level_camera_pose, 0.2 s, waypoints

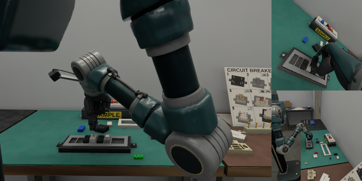R -136 233 603, -1 100 0, 1 0 100, 21, tips 15 22 124, 15 72 125, 6 45 63, -11 43 56, -22 42 51. Base. Camera 309, 0 19 98, 100 -2 0
R466558401499600500501500600021t500500500i500500500m500500500r500500500l500500500 B500500500

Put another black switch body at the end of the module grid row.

R458561398500600500501500600005t501517496i502483496m500499500 B499500500
